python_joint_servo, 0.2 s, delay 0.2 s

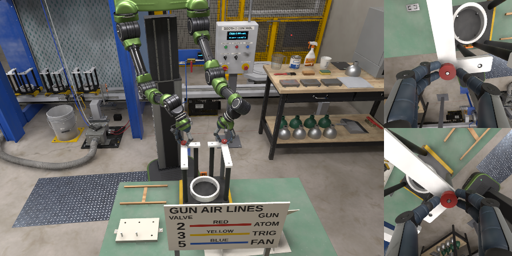R joints -19 28 79 13 -69 161, 658 -4 342, 0 0 -100, -80 -61 0, 28, tips 0 -23 145, 12 22 146, -12 22 146. L joints 5 47 45 37 -110 69, 699 217 343, 0 0 -100, -39 -92 0, 28, tips 0 23 145, 12 -22 146, -12 -22 146. Torso joints 835. Base. Camera 1797 -202 1221, -81 17 -56, 22 98 -2
right.servo_j([-0.324, 0.485, 1.384, 0.222, -1.207, 2.805])
right.gripper.move(0.028)
right.move_thumb(0.000, -0.023, 0.145)
right.move_index(0.012, 0.022, 0.146)
right.move_middle(-0.012, 0.022, 0.146)
left.servo_j([0.094, 0.827, 0.787, 0.648, -1.911, 1.209])
left.gripper.move(0.028)
left.move_thumb(0.000, 0.023, 0.145)
left.move_index(0.012, -0.022, 0.146)
left.move_middle(-0.012, -0.022, 0.146)
torso.move(0.835)
base.move(0.000, 0.000, 0.000)

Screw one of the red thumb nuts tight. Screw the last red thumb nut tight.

right.servo_j([-0.253, 0.606, 1.182, 0.657, -1.540, 1.949])
right.gripper.move(0.032)
right.move_thumb(0.000, -0.025, 0.145)
right.move_index(0.012, 0.024, 0.146)
right.move_middle(-0.012, 0.025, 0.146)
left.servo_j([0.099, 0.610, 1.176, 0.645, -1.516, 1.982])
left.gripper.move(0.030)
left.move_index(0.012, -0.023, 0.146)
left.move_middle(-0.012, -0.024, 0.146)
